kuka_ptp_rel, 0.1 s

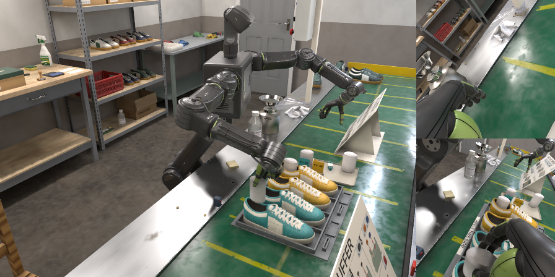R joints 73 99 -89 90 132 -91 -83, 235 -476 192, -34 11 -93, 26 97 2, 28, tips 16 25 124, 24 69 125, 6 68 125, -10 43 56, -22 42 51. L joints 95 23 -126 55 107 -102 165, 517 305 143, -3 -2 -100, 76 -65 -1, 94, tips 15 7 124, 21 -101 126, 4 -101 125, -13 -102 121, -28 -99 105. Torso joints 428. Base. Camera 356 -1493 837, -26 87 -43, 96 28 -1

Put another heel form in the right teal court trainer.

R: PTP_REL {A1 -0.93, A2 -0.28, A3 -1.00, A4 0.47, A5 -0.60, A6 1.83, A7 -0.67}
R: GRIP(13.0)
L: GRIP(94.0)
